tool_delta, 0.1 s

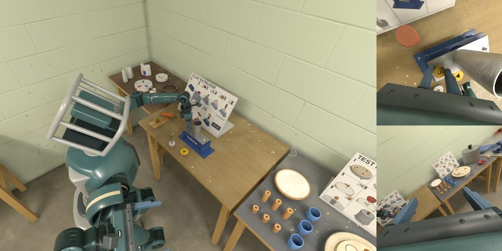R -61 571 200, 90 29 32, 27 20 -94, 110. L 28 915 935, 17 97 -17, 13 -20 -97, 28. Base. Camera 1022, 2 70 72, 100 -2 0

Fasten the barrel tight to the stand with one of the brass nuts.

R500500500 L498498500500499557495 B500500500
